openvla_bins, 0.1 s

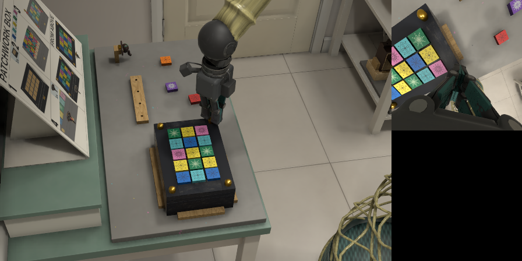R 40 -40 1389, -3 68 74, 57 -59 57, 0. Camera 1916, 3 -68 -74

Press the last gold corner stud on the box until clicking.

128 130 130 128 128 128 1
